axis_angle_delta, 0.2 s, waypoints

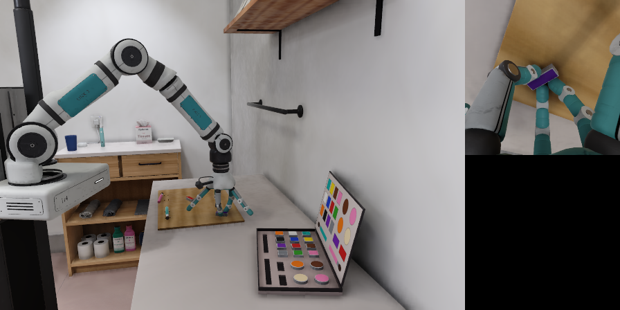R 531 314 26, 0 0 -100, 10 99 0, 17, tips 0 -17 147, 113 -37 129, 10 13 147, -10 13 147, -112 -36 130. Base. Camera 717 -851 474, -12 97 -20, 99 12 -2

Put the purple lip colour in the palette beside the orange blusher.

position: 0.0 0.0 0.0; rotation: -0.12 -0.12 -0.98 0.7; gripper: 1.2; thumb: 0.0 0.1 -0.1; index: -0.4 0.1 0.4; middle: -0.2 -0.2 -0.1; ring: 0.2 -0.2 -0.1; little: 0.1 0.0 0.1
base: 0.0 0.0 0.0
